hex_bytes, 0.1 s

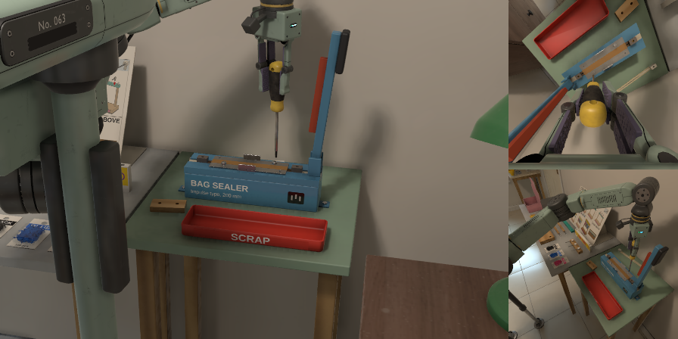R 54 392 1280, 3 100 0, -72 2 70, 30. Base. Camera 642, 1 41 91, 100 -3 0

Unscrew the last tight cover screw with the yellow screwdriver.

80580181E8097F6801FFC800800800
